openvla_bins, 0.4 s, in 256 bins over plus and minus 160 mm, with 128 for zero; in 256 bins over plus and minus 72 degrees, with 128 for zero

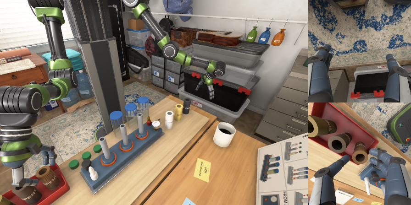R -356 217 445, 1 81 59, 6 -59 81, 47, tips 0 -32 145, 12 31 147, -12 32 147. L 393 -76 1107, 1 81 59, -55 -49 68, 126, tips 0 75 145, 12 -74 147, -12 -74 147. Base. Camera 1383, -1 -81 -59

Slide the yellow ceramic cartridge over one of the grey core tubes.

154 72 109 128 128 128 94 128 128 128 128 128 128 128 128 128 128 128 128 128 128 128 255 128 128 128 128 128 128 128 128 128 128 128 128
